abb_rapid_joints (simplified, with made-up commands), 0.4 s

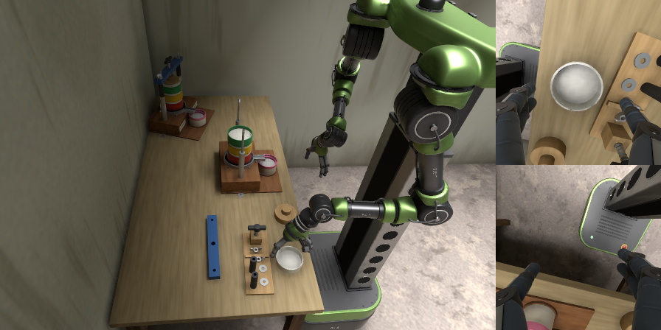R joints -70 -53 126 -26 -103 -41, 120 -250 75, 0 0 -100, -38 93 0, 115, tips 0 -67 145, 12 65 147, -12 65 147. L joints -8 -31 119 -15 -50 -157, 325 208 77, 0 0 -100, 99 17 0, 124, tips 0 71 145, 12 -70 147, -12 -70 146. Torso joints 649. Base. Camera 612 874 1135, -11 -73 -68, -99 10 6
T_ROB_R: MoveAbsJ [-70.3,-53.1,125.9,-26.2,-103.3,-40.8], v10, fine, tool0;
T_ROB_R: g_MoveTo 114.6;
T_ROB_R: Set_thumb [0.0,-66.7,145.2];
T_ROB_R: Set_index [11.5,65.0,146.7];
T_ROB_R: Set_middle [-11.5,65.0,146.7];
T_ROB_L: MoveAbsJ [-7.9,-31.5,119.2,-14.9,-50.0,-156.6], v10, fine, tool0;
T_ROB_L: g_MoveTo 123.7;
T_ROB_L: Set_thumb [0.0,71.1,145.2];
T_ROB_L: Set_index [11.5,-69.8,146.7];
T_ROB_L: Set_middle [-11.5,-69.8,146.5];
Set_torso [649.0];
Set_base [0.0,0.0,0.0];

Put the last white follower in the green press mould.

T_ROB_R: g_MoveTo 115.3;
T_ROB_R: Set_thumb [0.0,-66.6,145.3];
T_ROB_R: Set_index [11.5,65.3,146.7];
T_ROB_R: Set_middle [-11.5,65.3,146.6];
T_ROB_L: MoveAbsJ [-8.2,-31.3,117.0,-15.5,-48.2,-155.3], v30, fine, tool0;
T_ROB_L: g_MoveTo 117.6;
T_ROB_L: Set_thumb [0.0,66.1,146.7];
T_ROB_L: Set_index [11.5,-66.3,147.7];
T_ROB_L: Set_middle [-11.5,-66.2,147.5];
Set_base [-0.1,0.2,0.0];
